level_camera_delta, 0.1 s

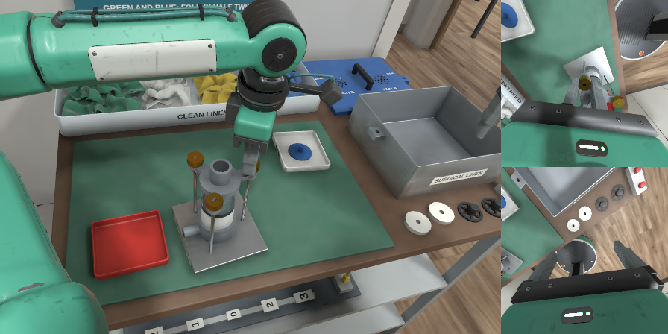R 471 331 436, 0 100 0, 99 0 -13, 110. L 49 408 406, 1 100 0, -21 0 -98, 23. Base. Camera 591, 8 72 69, 99 -12 0

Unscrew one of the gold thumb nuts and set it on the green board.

R500500500 L498489501500503500490 B500500500
